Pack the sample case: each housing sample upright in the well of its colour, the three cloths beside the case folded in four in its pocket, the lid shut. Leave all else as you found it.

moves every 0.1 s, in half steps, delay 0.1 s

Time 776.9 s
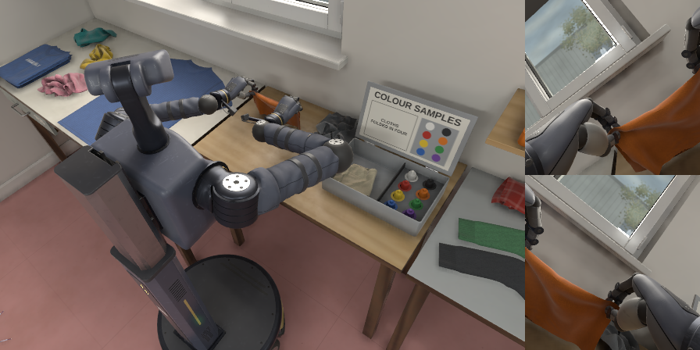C548 R511721524541571558543429556000t516544622i523559625m506556624r490543556l478542551e535686425 L472721557550571550451571449000t517457622i523443625m506445624r490457556l478458551e355705513

hold
hold
hold
hold
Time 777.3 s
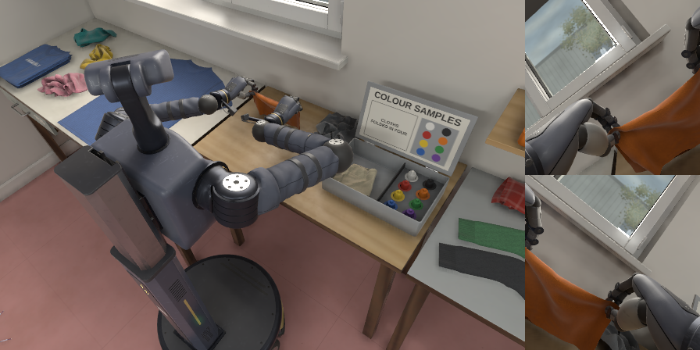C548 R511721524541571558543429556000t516544622i523559625m506556624r490543556l478542551e535686425 L472721557550571550451571449000t517457622i523443625m506445624r490457556l478458551e355705513

hold
hold
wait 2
R499502499 L499502499
R496504496501500499500 L496504496501500499500
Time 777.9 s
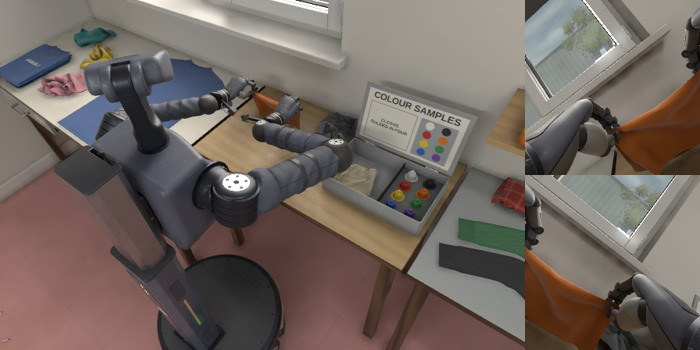C548 R511721524541571558543429556000t516544622i523559625m506556624r490543556l478542551e535686425 L472721557550571550451571449000t517457622i523443625m506445624r490457556l478458551e355705513

R491508492 L491508492
R489512486503500497500 L489512486503500497500
R486514483 L486512483e484506490
R483514480504500499500 L483514480503500497500e483504489
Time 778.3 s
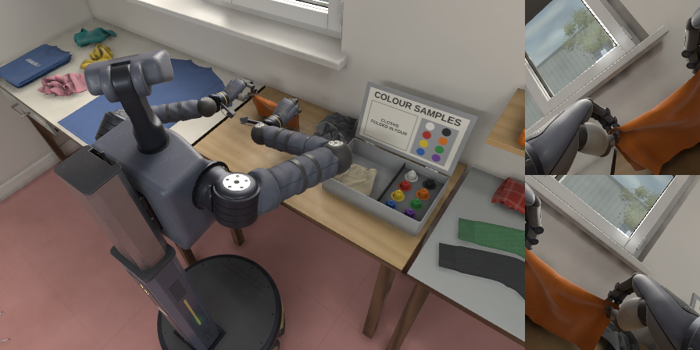C548 R509722522542570558542428556000t516544622i523559625m506556624r490543556l478542551e535687425 L470722556551570550452572450000t517457622i523443625m506445624r490457556l478458551e353707512

R481512479 L481510479e482500490
R481508476 L481508479
R481506476 L481508476
R481508476 L481508476
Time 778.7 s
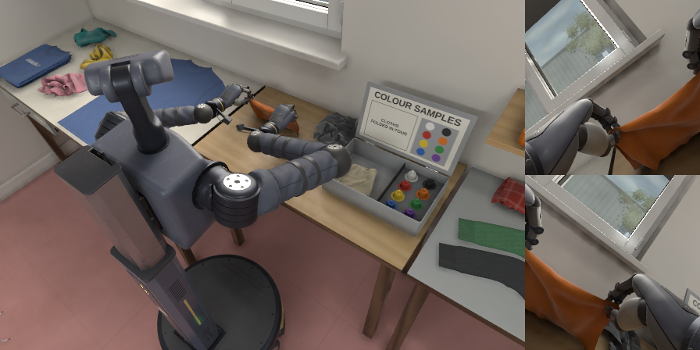C548 R505725518542568560541427554000t516544622i523559625m506556624r490543556l478542551e534690424 L466725552552568551453573451000t517457622i523443625m506445624r490457556l478458551e349707510

R481510479e497502503 L481508479
R481510479e496502504 L481508479
R481510479497502500500 L481512479499500501500
R481512479 L481514479
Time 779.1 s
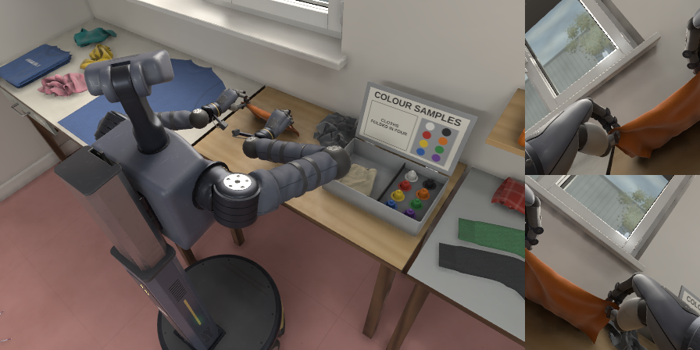C548 R502726513542568560541427554000t516544622i523559625m506556624r490543556l478542551e534691424 L462726547552568551453573451000t517457622i523443625m506445624r490457556l478458551e345707507

R483512480499500501500 L484514479499500501500
R483514480 L484514479499500501500
R484518479499500501500 L484516482499500501500
R484518482 L484518482499500501500
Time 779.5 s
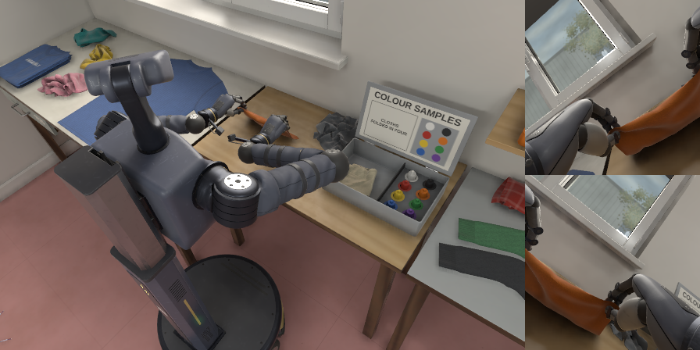C548 R497730508542569558542428555000t516544622i523559625m506556624r490543556l478542551e533695424 L458730542551569550452572450000t517457622i523443625m506445624r490457556l478458551e341707505

R486518483499500501500 L484520482499500501500
R486520483 L486520483499500501500
R486522483499500501500e494510500 L486522483499500501500
R486522483496500501500e494508503 L487522485497500503500
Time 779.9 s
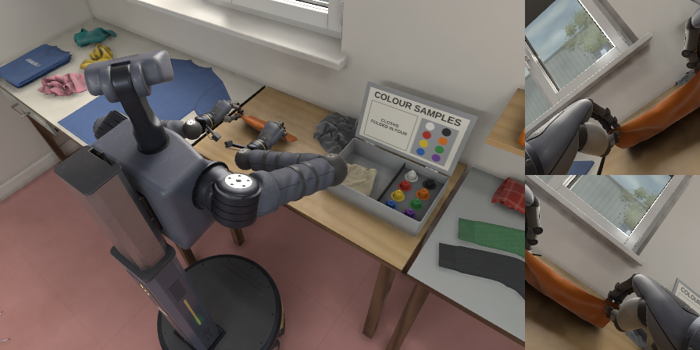C548 R495733505541570558543429556000t516544622i523559625m506556624r490543556l478542551e532698423 L455734539551570550452571449000t517457622i523443625m506445624r490457556l478458551e338707503

R487522485494500503500 L487522485496500504500
R487522485496500504500 L487520485496500504500e493494499
R487520485496500504500 L487520485496500504500e493492499
R487520485494500503500 L487520485496500504500
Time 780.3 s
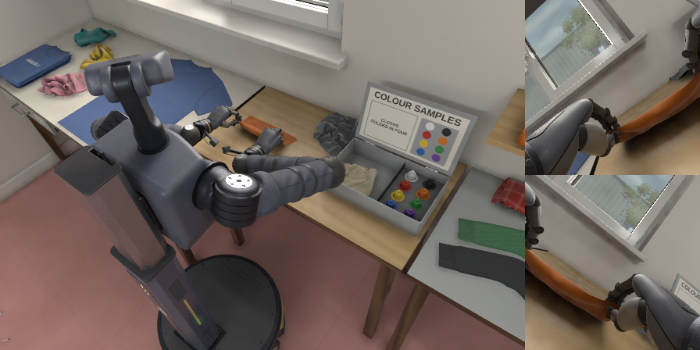C548 R491739501540573556545432558000t516544622i523559625m506556624r490543556l478542551e530701423 L452739535549573548450568447000t517457622i523443625m506445624r490457556l478458551e336706502

R486520483493500504500 L487522482494500506500
R486520483492500506500 L484520482493500507500
R484516482490500507500 L484514482492500509500
R484512482490500507500 L484512482492500509500
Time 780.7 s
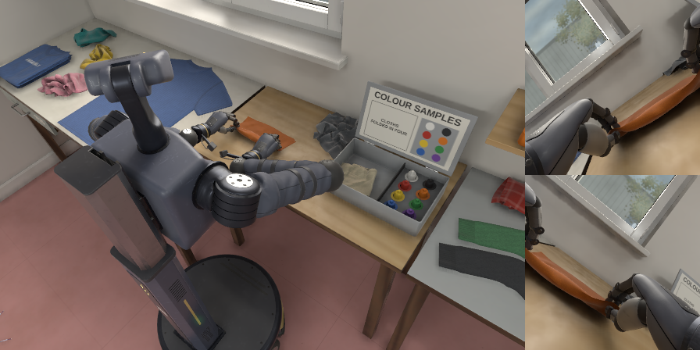C548 R488743497537577551547437562000t516544622i523559625m506556624r490543556l478542551e529704422 L449743531545577545447564444000t517457622i523443625m506445624r490457556l478458551e334705501

R486508483490500507500 L486508483490500510500
R487504485490500507500e500500500 L487506485490500510500
R490502487492500506500e501496501 L491502489493500507500
R493500493496500504500 L494502492496500504500
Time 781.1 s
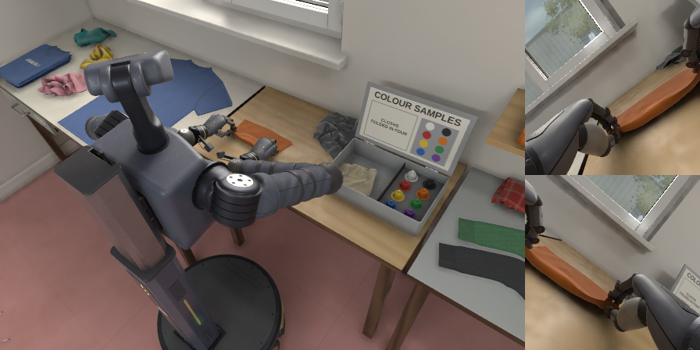C548 R485745494533582546550443566000t516544622i523559625m506556624r490543556l478542551e529704422 L446745528541582540443557440000t517457622i523443625m506445624r490457556l478458551e333703501

R497500497497500503500
L499500499
hold
hold
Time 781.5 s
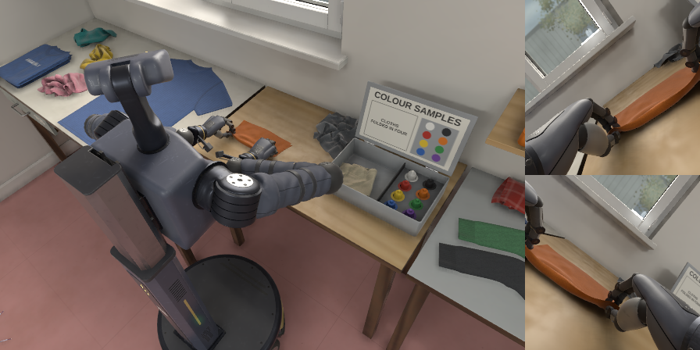C548 R484745493531584544551446567000t516544622i523559625m506556624r490543556l478542551e529704422 L445745527539584538442555439000t517457622i523443625m506445624r490457556l478458551e333702502

R499500499497500503500t501512496m500493497 L499498499497500503500
R499498499493500504500t500510496i499492497m500494497 L499498499494500506500t500491497i499507498m500504498r500500502l500501501
R499498496492500506500t500505498i499494498m500496498r500499502l500499501 L500496497492500509500t499501500i500501499m500499499r500501504l501503503
R499496496490498507500t499495501i500499499m500501500r500499504l501498505 L499498496490500510500t498510502i500496500m500494501r500501506l501502507
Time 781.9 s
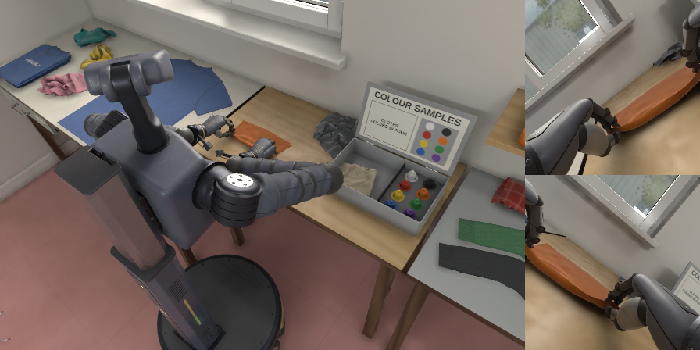C548 R484745493530586541552449569000t516544622i524558625m506556625r490543556l478542551e529704421 L445745526537586536441551438000t517457622i524443625m506445624r490458557l478459552e333701502

R496496496489498509500t499488502i500505500m500506501r500497507 L496496496490500510500t498513502i500493500m500492501r500501504
R497496497489500509500t499488502i500505500r500498507l500498507 L496496496489500509500i500494501
R496498496489500509500t499487502i500508501m500509501r500499505l500499504 L497496497489500509500t500509501i500494501m500493501r500500502l500500502
R496498496489500509500t500494501i500503501m500504500r500500502 L497498497490500510500t500504500i500497500m500496500l500500502
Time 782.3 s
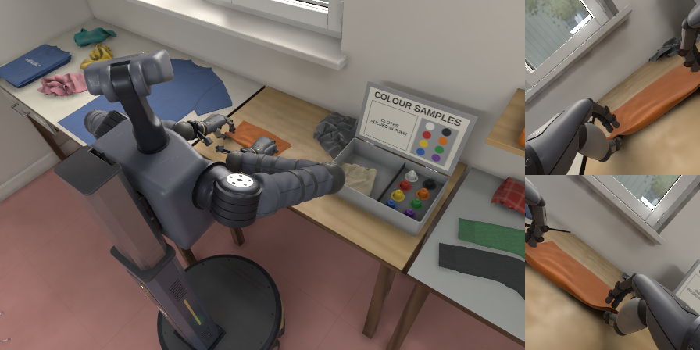C548 R483745492524591535554458573014t515533624i524562625m506562625r490540564l479539558e530703421 L444745525531591529437542434017t515469624i524437625m506437625r490459562l479461558e334699504

R496498496489500509500t500493500i500506500m500507500r500500502l500500501 L496498496490500510500t500505500i500494500m500494500r500500502
R499498496489500509500t500498500i500503500m500502500e506490503 L497498494490502510500t500503500i500497500m500498500r500500502
R497498494489500509500t500494500i500506500m500506500 L496498496490502510500t500506500i500494500m500495500
R496496496489500509500t500497500i500503500m500502500 L496496496490500510500t500504500i500497500m500497500r500501501
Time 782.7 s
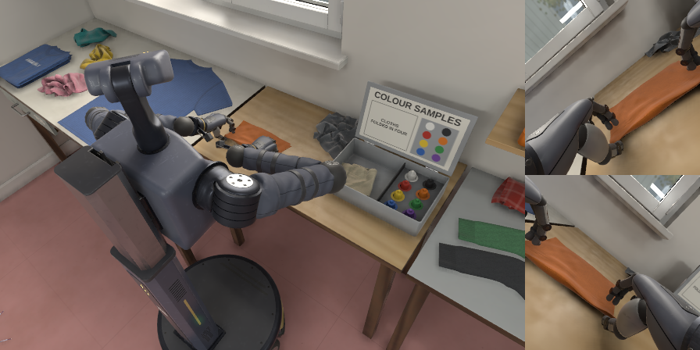C548 R482744490517595526557469576028t515526625i524568625m506568625r490540566l478539559e531702421 L443745524523595521434531432029t515475624i524431625m506431625r490459565l479461560e335697507

R494498494490500507500t500494500i500506500m500506500l501500500 L496496493492500509500t500506500i500495500m500494500r500501501
R493498493492500506500t500497500i500502500m500502500 L496498490493500507500t500503500m500497500
R493498490492500506500t500494500i500506500m500506500 L493498490493500507500t500505500i500495500m500495500
R491494492492500506500t500497500i500503500m500503500 L491494492493500507500i500497500m500497500
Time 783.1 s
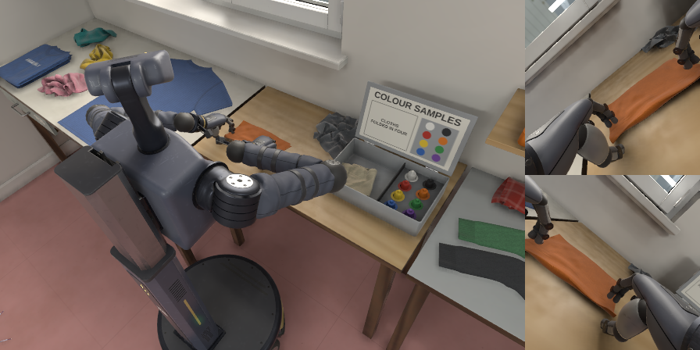C548 R481744489513597520558476578037t515521624i524573625m506573625r490540566l479539559e531702421 L442744522518597516432524430038t515480624i524426626m506426625r490460566l479461560e336696508

R494490492492500506500t500494500i500506500m500506500 L493490493493500507500t500506500i500495500m500495500
R493486493493498504500 L494486494493502507500
R497480497494492506500 L493478499493508507500
R497474500493484507500 L493474504493516507500
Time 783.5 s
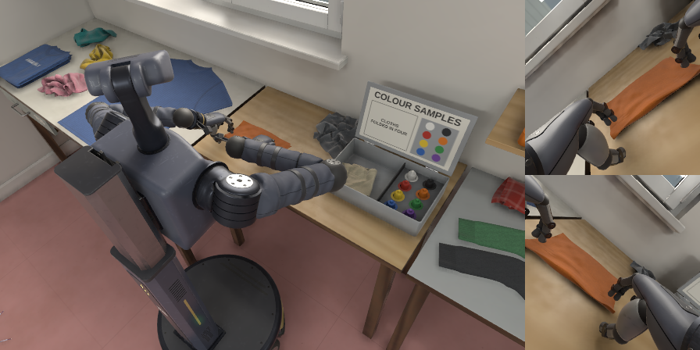C548 R479742487509599515558483580048t514515624i524579625m506579626r490540566l479539559e531701421 L440742521513599511430517430049t515485624i524421626m507421626r490460566l479461560e336694509

R501466504492480506500 L494466511494520506500
R506462508492478503500e523462494 L496462516494522506500
R510458515492478503500e523458494 L502460521493522507500
R513460518492480506500e521460493 L506458525494520509500
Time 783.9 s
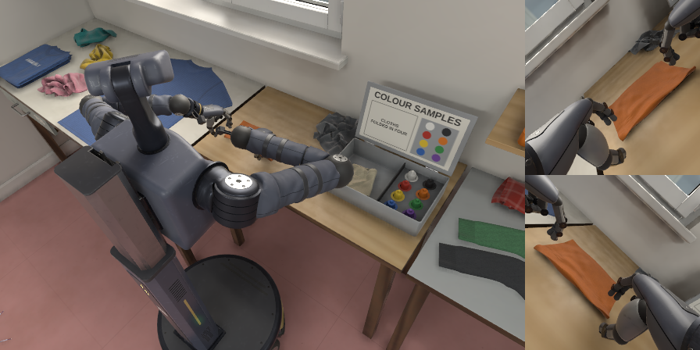C548 R479735488504599510546490588050t514515624i524579625m506579626r490540566l479539559e535695420 L439735523509599505420510441050t515486624i524421625m507421626r490460566l479461560e334687510

R514466520492480506500 L509464525494520509500
R514472520493480504500 L509474525496520507500
R513482518493478501500 L506482523496522504500
R509490514496480501500 L502488518496520504500
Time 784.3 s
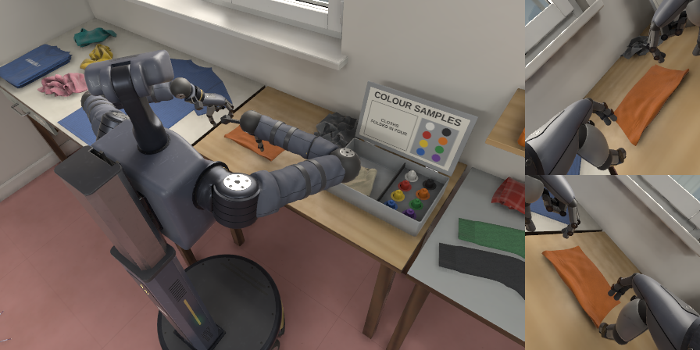C548 R482728492500600504532496595050t514515624i524579625m506579626r490540566l479539559e539688418 L440728528504600500412504453050t515486624i524421625m507421626r490460566l479461560e336684512

R506494508499488501500 L500494511499512501500
hold
hold
hold
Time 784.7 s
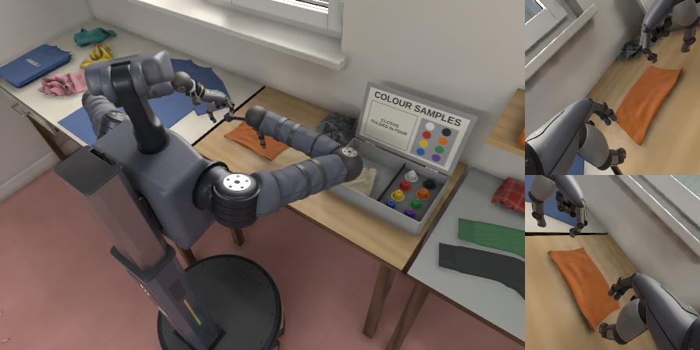C548 R483727493499600502525498597050t514515624i524579625m506579626r490540566l479539559e540686417 L440727530503600499408502460050t515486624i524421625m507421626r490460566l479461560e337683513

R500502500500498500500 L499502501500502500500
R499502501500494500500 L497502503501506499500
R499500504499488499500 L493500507501510496500
R500500508499482499500 L492500511501514493500
R499500513500476500500 L492500514501520490500
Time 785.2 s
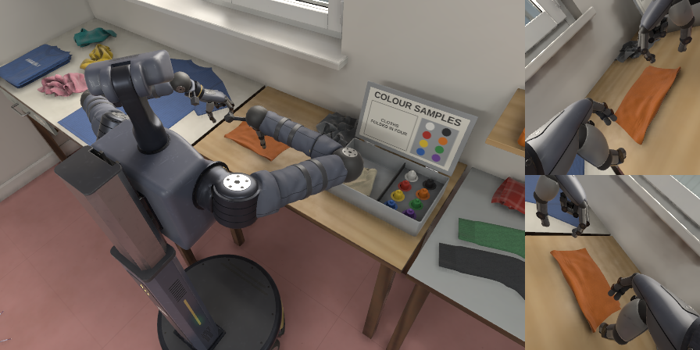C548 R483727494499600502520498598050t514515624i524579625m506579626r490540566l479539559e541686417 L440727531504600500407504464050t515486624i524421625m507421626r490460566l479461560e335682512

R499502513500474500500 L490502516503522489500
R497502514500474500500 L490502516503522489500
R496502516501472499500 L492502517503522489500
R496500516501472499500 L492502517503524489500
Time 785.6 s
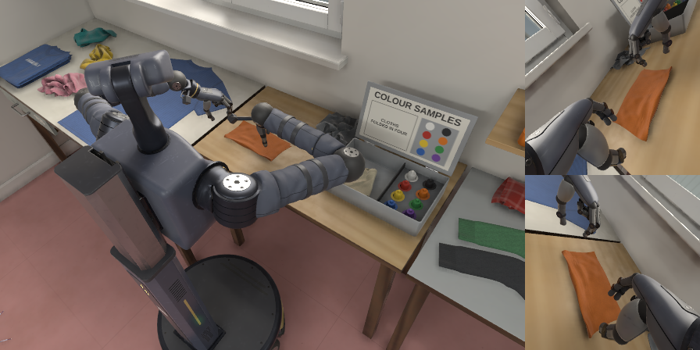C548 R482728497499600501502499600050t514515624i524579625m506579626r490540566l479539559e541685416 L438727534512599500403511478050t515486624i524421625m507421626r490460566l479461560e332680510

R496502516500472500500 L492504517503524489500
R494502517500474500500 L492504517503524489500
R492504517500474500500e497492509 L493504516503524489500
R490504518500472500500e497486511 L493504516503522489500
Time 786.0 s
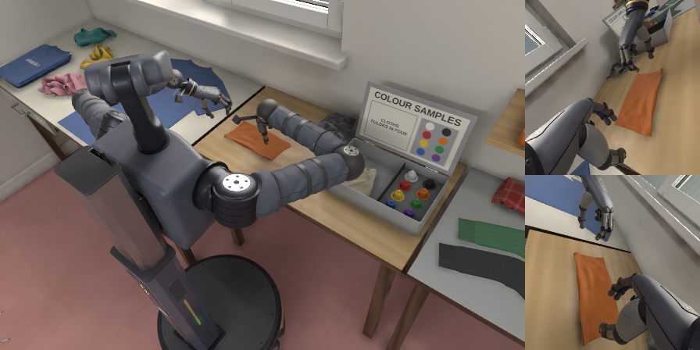C548 R481728500500600501482499598050t514515624i524579625m506579626r490540566l479539559e541684416 L437728538520598499402520496050t515486624i524421625m507421626r490460566l479461560e330680509

R490504518500472500500e496494510 L493504516503522489500
R490506518500472500500e492498514 L494506514500522486500
R492508520500474500500 L497508517497520483500
R490512521500474500500 L499512518494518483500e516522507
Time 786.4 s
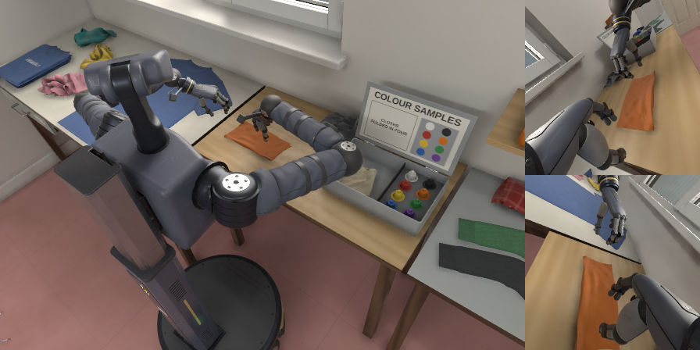C548 R479729504499600501462499592050t514515624i524579625m506579626r490540566l479539559e540682419 L436729541529596496405529512050t515486624i524421625m507421626r490460566l479461560e331682509

R487512524500472500500 L502512518494518483500
R487516524500472500500 L503514520496518482500
R486516526500472500500 L506516520496518482500
R486520526500474500500 L507518521496518482500
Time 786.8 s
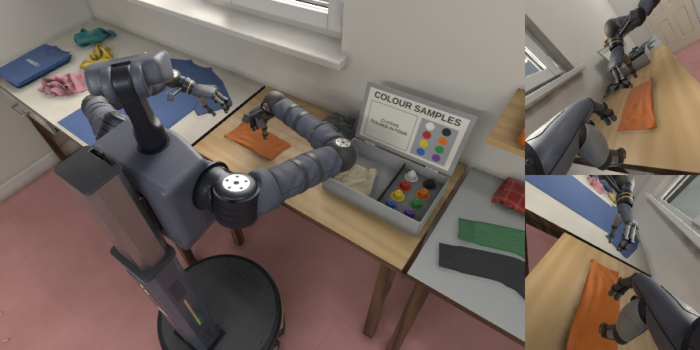C548 R476732510499600501442499582050t514515624i524579625m506579626r490540566l479539559e536684425 L436732545541590487413543524050t515486624i524421625m507421626r490460566l479461560e337691511

R486520526500474500500 L510518521496518484500
R487522524500476500500 L510518518497516486500
R487518521500478500500 L507514515497514486500
R492512514500484500500 L504510510497510492500
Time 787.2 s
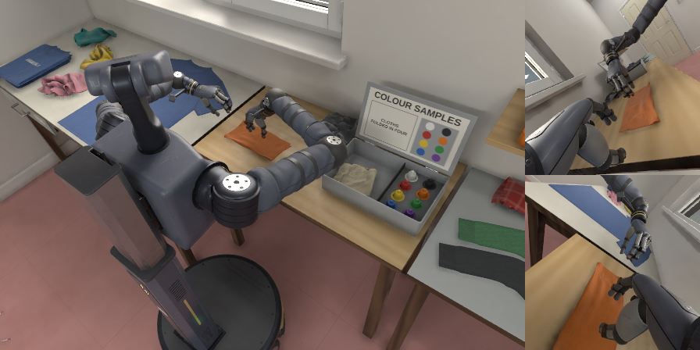C548 R474736515499600500430500571050t514515624i524579625m506579626r490540566l479539559e531686430 L438735549549585479421553532050t515486624i524421625m507421626r490460566l479461560e344697513

R494506509500492500500 L504506507499506496500
R499502504500496500500 L503502503500502497500
hold
hold
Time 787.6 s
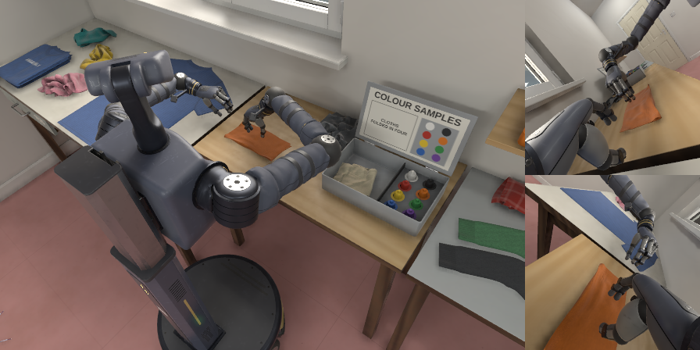C548 R472738517499600500424500565050t514515624i524579625m506579626r490540566l479539559e528688433 L439736551552582475426558535050t515486624i524421625m507421626r490460566l479461560e349700514

hold
R503500497 L506500503500498503500i500499500m500499500
R507502493 L516500507499496504500t500502500i500497500m500497500
R514502489 L530500512496490507500
R520500483 L543498517494486511500t500503500i500497500m500497500
